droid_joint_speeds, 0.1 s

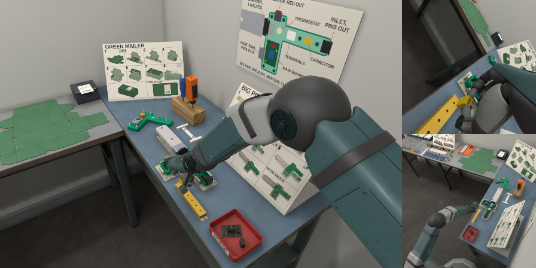R joints 94 60 83 -4 -19, 15 -677 873, -20 -7 -98, 19 -98 3, 8, tips 17 30 107, 18 61 108, 6 44 65. Torso joints 720. Base. Camera 319 -165 1520, -47 -64 -61, -81 58 1

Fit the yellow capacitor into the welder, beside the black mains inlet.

[0.26, 0.22, -0.48, 0.30, -0.01, 1.00, 0.000, 0.000, 0.000, 0.003, -0.013, -0.003, 0.000, -0.002, -0.010, 0.000, 0.000, 0.000, 0.00]
